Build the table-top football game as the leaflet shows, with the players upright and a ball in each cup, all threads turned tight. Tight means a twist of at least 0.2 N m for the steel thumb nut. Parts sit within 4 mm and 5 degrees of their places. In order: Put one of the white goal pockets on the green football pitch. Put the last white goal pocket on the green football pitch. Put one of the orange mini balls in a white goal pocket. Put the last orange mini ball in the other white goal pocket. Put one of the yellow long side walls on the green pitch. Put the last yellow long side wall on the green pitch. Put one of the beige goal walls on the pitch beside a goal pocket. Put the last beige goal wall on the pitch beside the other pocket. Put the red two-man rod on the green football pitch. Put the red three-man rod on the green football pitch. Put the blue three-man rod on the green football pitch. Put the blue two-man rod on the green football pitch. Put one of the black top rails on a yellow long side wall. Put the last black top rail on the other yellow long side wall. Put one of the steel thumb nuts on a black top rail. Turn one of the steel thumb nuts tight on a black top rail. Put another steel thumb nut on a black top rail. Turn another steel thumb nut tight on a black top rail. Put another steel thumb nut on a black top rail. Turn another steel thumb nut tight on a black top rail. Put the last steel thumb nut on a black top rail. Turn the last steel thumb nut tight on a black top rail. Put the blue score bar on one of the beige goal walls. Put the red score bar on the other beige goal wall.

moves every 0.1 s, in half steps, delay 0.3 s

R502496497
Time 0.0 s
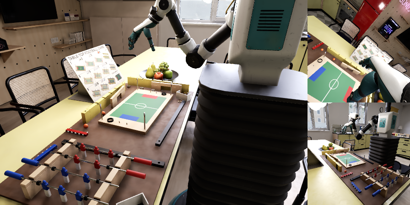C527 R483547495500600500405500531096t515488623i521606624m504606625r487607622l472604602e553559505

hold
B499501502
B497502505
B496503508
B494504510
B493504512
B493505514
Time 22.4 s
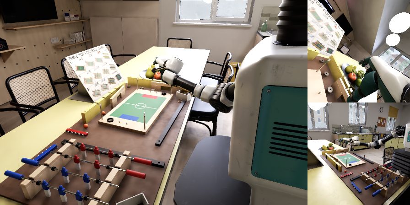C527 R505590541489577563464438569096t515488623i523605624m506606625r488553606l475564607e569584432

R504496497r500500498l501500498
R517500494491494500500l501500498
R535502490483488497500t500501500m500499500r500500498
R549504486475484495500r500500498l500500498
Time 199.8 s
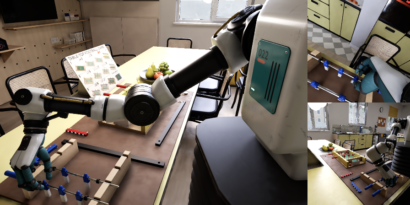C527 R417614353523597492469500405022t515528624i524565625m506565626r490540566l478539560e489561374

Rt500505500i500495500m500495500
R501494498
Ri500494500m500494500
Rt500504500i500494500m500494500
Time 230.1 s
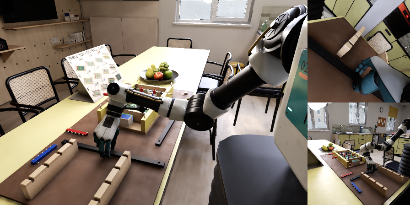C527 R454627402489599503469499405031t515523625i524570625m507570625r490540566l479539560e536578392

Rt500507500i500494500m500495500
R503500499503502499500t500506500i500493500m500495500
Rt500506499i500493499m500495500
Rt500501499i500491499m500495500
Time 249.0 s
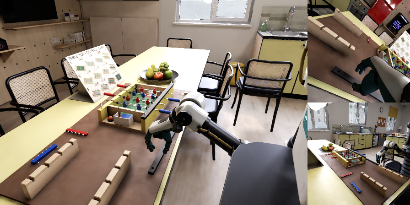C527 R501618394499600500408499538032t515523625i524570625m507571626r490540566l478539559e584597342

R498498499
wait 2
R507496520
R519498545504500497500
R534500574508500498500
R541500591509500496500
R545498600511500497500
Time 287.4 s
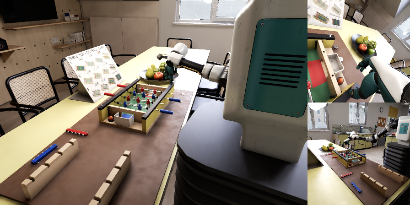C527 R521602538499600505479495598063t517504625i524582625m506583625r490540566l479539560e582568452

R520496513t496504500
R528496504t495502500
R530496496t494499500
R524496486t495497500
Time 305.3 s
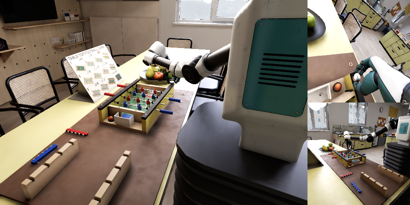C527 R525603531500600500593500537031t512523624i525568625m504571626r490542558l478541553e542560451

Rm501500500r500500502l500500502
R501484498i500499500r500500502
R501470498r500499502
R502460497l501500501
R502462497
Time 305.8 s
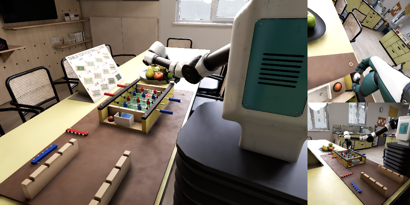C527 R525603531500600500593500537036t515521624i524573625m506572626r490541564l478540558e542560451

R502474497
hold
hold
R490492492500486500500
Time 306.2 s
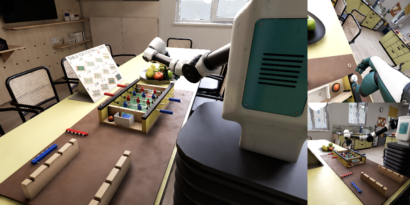C527 R525597531500600500593500537036t515521624i524572625m506572626r490540566l479539559e542559452

R478488486500472500500
R463484480500456500500t500501500
R455480475502444501500t500500501m500499499
R448478474502438501500t501504500i499498500m500497499r500500499l500500499
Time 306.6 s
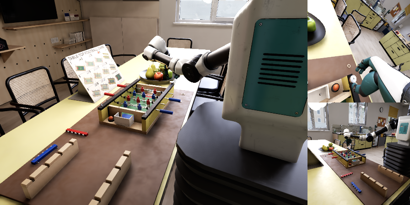C527 R525596531500600499592500540036t515521624i524572625m506572626r490540566l479539559e543560452

R448478471500436500500t501500500i499500500m500499500r500500501l500500501
R448478474500436500500t500501500i500499500
R450478475500438500500t500499500m500501500r500500501l500500501
R461482480500450500500m500501500
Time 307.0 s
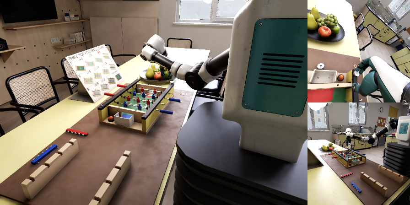C527 R517593527500600500575500566035t515521624i524572625m506571625r490540566l479539559e546567447

R470486484500464500500
R485490490501480503500
hold
R501496498
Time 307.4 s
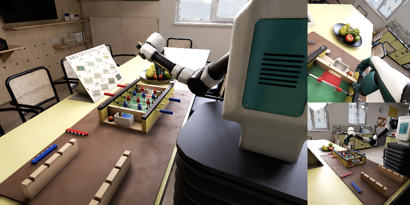C527 R506589522501600500537500593033t515522624i524571625m506571625r490540567l478539560e548571444

hold
hold
hold
B500499501
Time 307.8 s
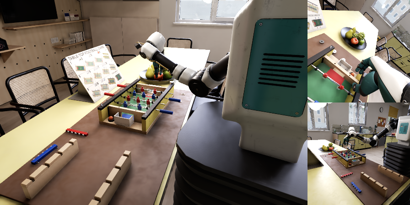C527 R504588521500600500528500596034t515522624i524571625m506571625r490540567l478539560e549572444

B502491511
B505479528
B509466544
B510460551
B510462549
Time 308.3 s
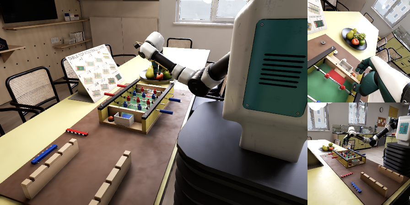C527 R502588521499600500527500596034t515522624i524571625m506571625r490540567l478539560e548572445

B507472536
B503486518
B501493504
B501489499
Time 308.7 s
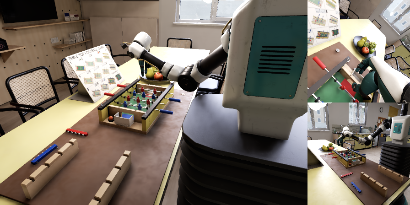C527 R481590530499600499513501599034t515522624i524571625m506571625r490540567l478539560e538572458

B502478499
B503466499
R505508516498500499500 B504457499
B504451499
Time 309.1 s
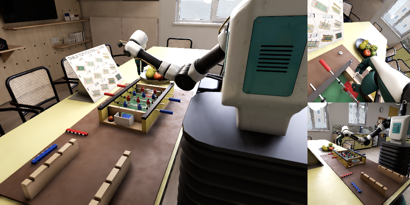C527 R478587529499600501511499599034t515522624i524571625m506571625r490540567l478539560e536572462

R501496498 B505447500
B505444500
B505446499
B504448499
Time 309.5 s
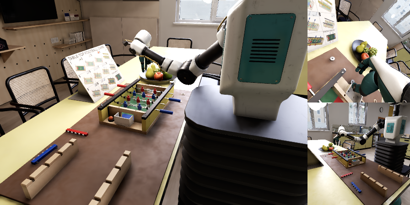C527 R483589551500600500511500599034t515522624i524571625m506571625r490540567l478539560e540572479

B504452499
B504459499
B503466499
B502476500
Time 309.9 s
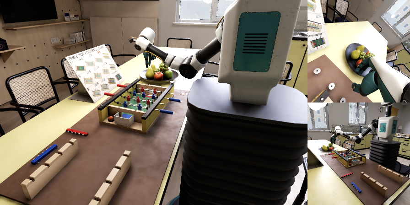C527 R489589572500600500512500599034t515522624i524571625m506571625r490540567l478539560e545572501

B501486500
hold
hold
hold
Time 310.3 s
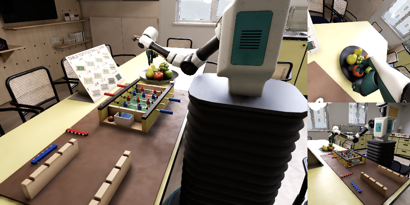C527 R492589585500600500512500599034t515522624i524571625m506571625r490540567l478539560e549572515

hold
hold
hold
hold
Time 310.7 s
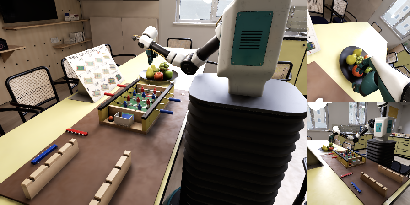C527 R492588584500600500512500599034t515522624i524571625m506571625r490540567l478539560e549572516

hold
hold
hold
R495510488500488500500
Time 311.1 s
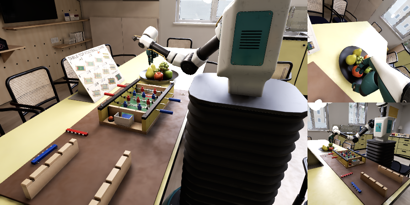C527 R492589586500600500512500599034t515522624i524571625m506571625r490540567l478539560e549572517

R487528474500474500500
R478548458500458500500
R471560450500448500500
R467568445500440500500
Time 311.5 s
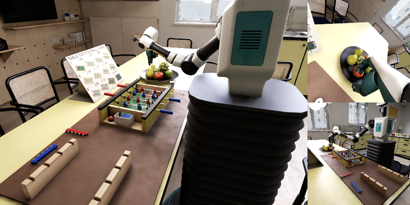C527 R491590584500600500507500600034t515522624i524571625m506571625r490540567l478539560e550572516

R465570444500438500500
R467568445501440503500
R468568446499442502500
R475554454499452502500
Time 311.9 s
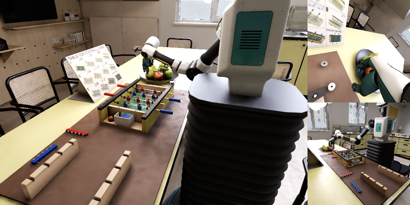C527 R485603574501600500470500595034t515522624i524571625m506571625r490540567l478539560e556580510

R482536470499466502500
R491518484
R498504492500494500500
hold
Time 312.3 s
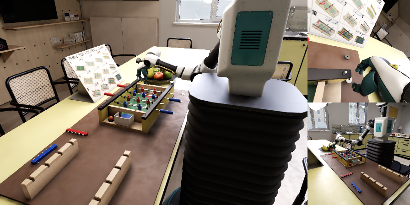C527 R479615565500600500439500579034t515522624i524571625m506571625r490540567l478539560e561585505

hold
hold
R501514498
R501532498
R501542498
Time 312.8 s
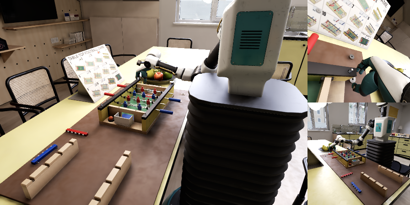C527 R478618563500600500433500574034t515522624i524571625m506571625r490540567l478539560e562585504

R503534499
R503520499
hold
hold
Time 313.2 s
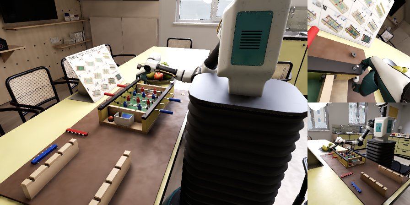C527 R478624563500600499433501574034t515522624i524571625m506571625r490540567l478539560e562586503

Rt500505500i500495500m500495500
hold
Ri500495500m500495500
Rt500504500i500495500m500495500
Rt500504500i500495500m500495500
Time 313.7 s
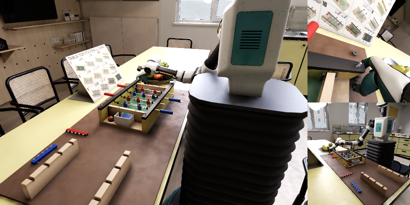C527 R478627564500600500433500574032t515523624i524570625m506570625r490540567l478539560e562586503

Rt500504500i500495500m500495500
Rt500499500i499500500m500495500
Rt500505499i499497499m500498499r500500499
Rt501517495i499492497m499494497r500500497l501500498
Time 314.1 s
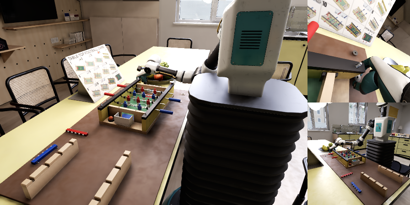C527 R478627564500600500433500574020t515528624i524564626m506563625r490540567l478539560e562586503

Rt502523493i499489497m499493496l501500497
Rt502521493m500492496r500500497
R501484498i498489497r500500497l501500497
R501472498i498488496r500500497
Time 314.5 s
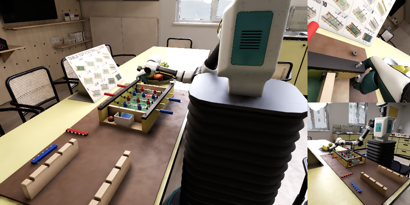C527 R478627564500600500433500574018t515529624i524562625m506561625r490540565l479539560e562586503

R499464497m499491497r500500497l500500498
R499466497r500500497l500500498
R501478498
Rt503519494r500501497l500501498
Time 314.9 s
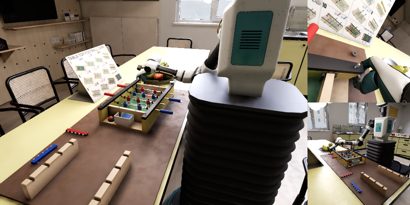C527 R478624564500600500433500574016t515530624i524563626m507561625r490540562l479539556e562586503

hold
hold
R501470498m500492496r500501499l500501498
R501442498
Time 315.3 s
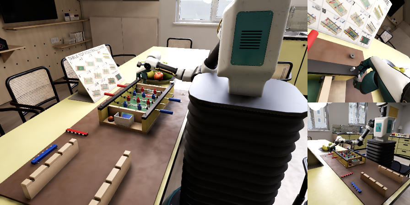C527 R478620564500600500433500574016t515530624i524562626m506561625r490540559l479540553e562586504

R498414495502490501500t503521493i497487496m500491496l500501499
R499408490500476500500r499501499
R497420489499456502500t503522493
R494446485499440502500t503523492i498486495m499490496
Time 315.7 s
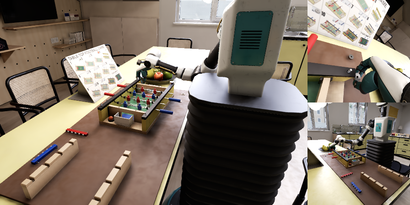C527 R478615564500600500433500574016t515530624i524562626m506560625r490542557l478541551e562585505

R495466484499432502500t503526490i498484494m499489495
R494472483499430502500t503527490
R493478484498430503500
R494482483498430503500
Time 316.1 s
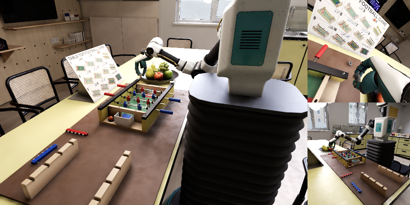C527 R478602562499600500419500559016t515530624i524563626m506560625r490542556l478542551e564581513

R494484483500432504500
R494484483501432503500
R493484484499432502500
R493484484499430502500
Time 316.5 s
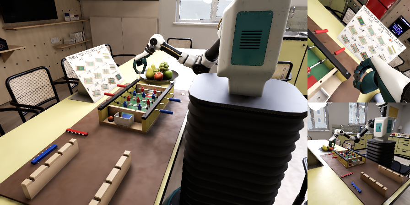C527 R476597559498600499400499507015t515530624i525562626m505560625r490542556l478542551e566574522

R494484483498430503500
R494486483498432503500
R494490483499432502500
R495498484501436503500
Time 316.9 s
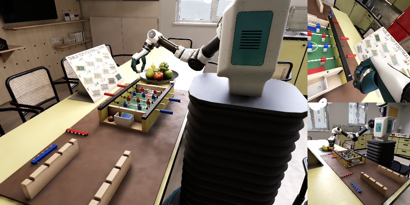C527 R474595556498600498406497466015t515530624i525562626m505560625r490542556l478542551e559568526

R496518486502456501500
R499536493500478500500
R502528497
hold
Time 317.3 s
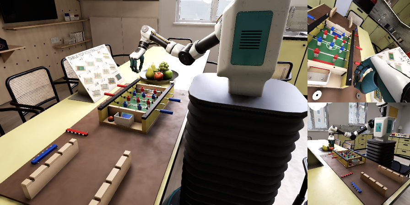C527 R473593553497600496433495426015t515530624i525562626m505560625r490542556l478542551e546560525

R504496497502500501500i496484494
hold
hold
R499500497502500497500
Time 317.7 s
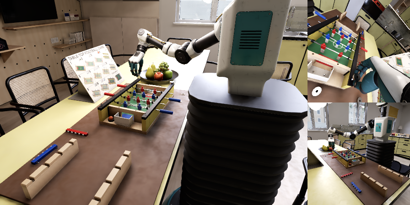C527 R472599552498600495445495417015t515530624i525562626m505560625r490542556l478542551e542559524

R500506496505500496500
R498510495505500496500
R502510497
R501504498
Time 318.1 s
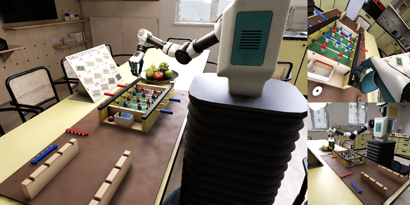C527 R473599552498600496445496417015t515530624i523562626m505560625r490542556l478542551e542559523

hold
hold
R502496497
hold
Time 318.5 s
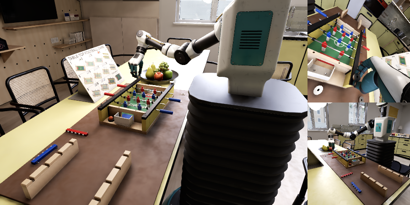C527 R472601552500600498445498417015t515530624i523562626m505560625r490542556l478542551e541560522

hold
R502500497499500502500
R502504497501504503500
R501504498501528503500
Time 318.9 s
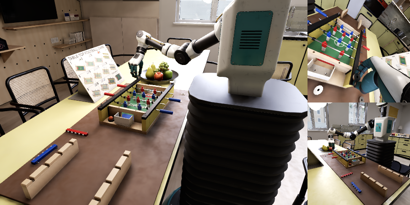C527 R472602552500600498445498417015t515530624i523562626m505560625r490542556l478542551e541560522

R501498498502554501500
R501498498500580500500
R501498498500594500500
R502498497499600502500
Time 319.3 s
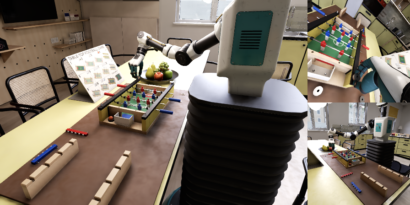C527 R472603552499600498443498418015t515530624i523562626m505560625r490542556l478542551e544562522

R502498497501602503500
R502498497502602501500
R500498496500600500500
R499498497500600500500
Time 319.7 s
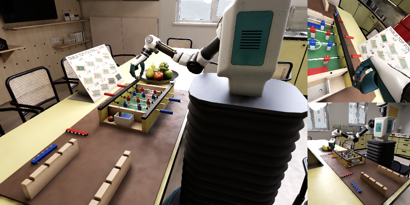C527 R473603552498600499405498469015t515530624i523562626m505560625r490542556l478542551e560574521

R499498497500600500500
R500498496503602499500t503527490m501491496
R499498497501602498500
R499498497501600498500
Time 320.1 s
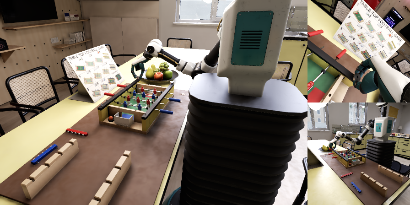C527 R473603552497600500408498538015t514530624i523562626m505560625r490542556l478542551e562583508

R499498497501600498500
R500498496501602498500
R500498496501600498500
R500498496501590498500
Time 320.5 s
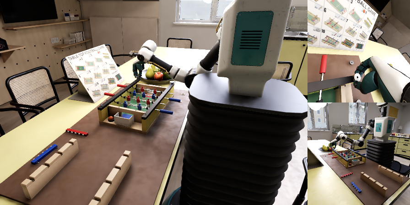C527 R473603552498600501455498589016t513530624i523562626m507560625r490542556l478542551e550585493

R500498496499574497500t505521493i499488495m499491496
R502498497499546497500t502507498i500496499m500497499
Rt500499500i500501500m500501500
Rt500497500i499504500m500503500
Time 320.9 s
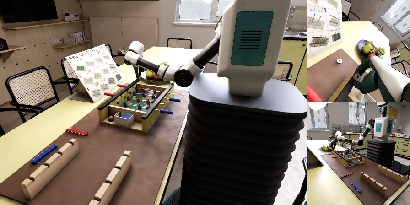C527 R473603552499600502513498599016t512530624i523562626m507561625r490542556l478542551e536578488

Rt500495500i499505500m500505500
Rt502493500i500508500m500508500r500500503l500499501
R499496497t503496500i500505500m500506500r500499504l501498505
Rm500503500r500498507l500499504
